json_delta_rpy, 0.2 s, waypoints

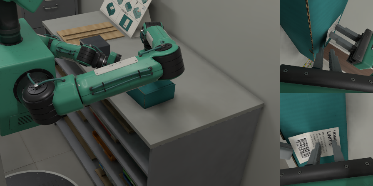R 615 -18 868, 3 0 -100, 100 7 3, 28. L 528 -7 881, 73 -60 -32, 42 3 91, 14. Base. Camera -202 -1226 1777, 44 69 -57, 86 -51 5

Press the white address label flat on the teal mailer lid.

{"right": {"position": {"x": 0.1, "y": -0.4, "z": -6.3}, "rotation": {"roll": 0.0, "pitch": -0.3, "yaw": 0.0}}, "left": {"position": {"x": -13.8, "y": 18.0, "z": 8.0}, "rotation": {"roll": 0.0, "pitch": 0.0, "yaw": -6.3}}}
